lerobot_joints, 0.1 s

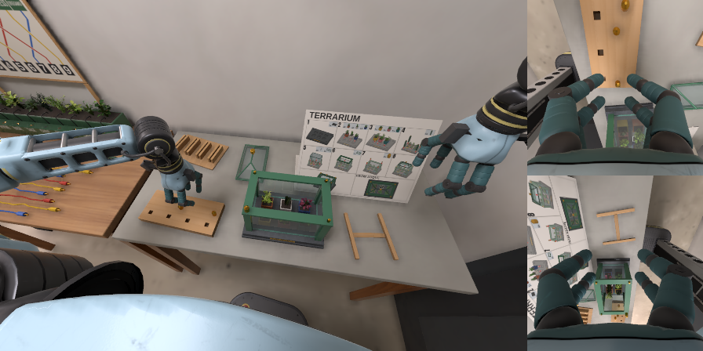R joints 111 61 -95 108 -76 99 41, 441 -260 321, 0 0 -100, -99 -11 0, 60, tips 19 -38 131, 19 38 131, -19 38 131, -19 -38 131. L joints 100 84 -112 130 -97 79 47, 352 307 150, 0 -1 -100, 100 1 0, 29, tips 19 23 131, 19 -23 131, -19 -23 131, -19 22 131. Torso joints 764. Base. Head 15 53. Camera 125 19 635, 58 15 -80, 26 -97 0
{"right_j1.pos": 111.1, "right_j2.pos": 61.2, "right_j3.pos": -95.2, "right_j4.pos": 108.2, "right_j5.pos": -76.1, "right_j6.pos": 99.5, "right_j7.pos": 41.4, "right_grip.pos": 53, "right_thumb_x.pos": 18.6, "right_thumb_y.pos": -38.1, "right_thumb_z.pos": 131.0, "right_index_x.pos": 18.6, "right_index_y.pos": 37.6, "right_index_z.pos": 131.3, "right_middle_x.pos": -18.6, "right_middle_y.pos": 37.8, "right_middle_z.pos": 131.0, "right_ring_x.pos": -18.6, "right_ring_y.pos": -37.5, "right_ring_z.pos": 130.8, "left_j1.pos": 99.6, "left_j2.pos": 84.3, "left_j3.pos": -112.4, "left_j4.pos": 130.4, "left_j5.pos": -97.5, "left_j6.pos": 79.3, "left_j7.pos": 47.1, "left_grip.pos": 26, "left_thumb_x.pos": 18.6, "left_thumb_y.pos": 23.0, "left_thumb_z.pos": 130.7, "left_index_x.pos": 18.6, "left_index_y.pos": -22.7, "left_index_z.pos": 130.9, "left_middle_x.pos": -18.6, "left_middle_y.pos": -22.7, "left_middle_z.pos": 131.1, "left_ring_x.pos": -18.6, "left_ring_y.pos": 22.4, "left_ring_z.pos": 130.6, "t1.pos": 763.6, "forward.pos": 0.0, "left.pos": 0.0, "turn_left.pos": 0.0, "pan.pos": 14.8, "tilt.pos": 53.0}

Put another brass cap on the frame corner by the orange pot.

{"right_j1.pos": 111.0, "right_j2.pos": 61.1, "right_j3.pos": -95.2, "right_j4.pos": 108.1, "right_j5.pos": -76.2, "right_j6.pos": 99.5, "right_j7.pos": 41.4, "right_grip.pos": 54, "right_thumb_x.pos": 18.6, "right_thumb_y.pos": -38.3, "right_thumb_z.pos": 131.0, "right_index_x.pos": 18.6, "right_index_y.pos": 37.9, "right_index_z.pos": 131.3, "right_middle_x.pos": -18.6, "right_middle_y.pos": 38.1, "right_middle_z.pos": 131.0, "right_ring_x.pos": -18.6, "right_ring_y.pos": -37.9, "right_ring_z.pos": 130.8, "left_j1.pos": 95.3, "left_j2.pos": 88.7, "left_j3.pos": -114.7, "left_j4.pos": 124.4, "left_j5.pos": -101.5, "left_j6.pos": 74.1, "left_j7.pos": 38.0, "left_grip.pos": 27, "left_thumb_x.pos": 18.6, "left_thumb_y.pos": 23.3, "left_thumb_z.pos": 130.7, "left_index_x.pos": 18.6, "left_index_y.pos": -23.8, "left_index_z.pos": 130.6, "left_middle_x.pos": -18.6, "left_middle_y.pos": -21.9, "left_middle_z.pos": 131.0, "left_ring_x.pos": -18.6, "left_ring_y.pos": 22.3, "left_ring_z.pos": 130.6, "t1.pos": 763.6, "forward.pos": 0.2, "left.pos": 0.2, "turn_left.pos": 0.0, "pan.pos": 14.8, "tilt.pos": 53.0}
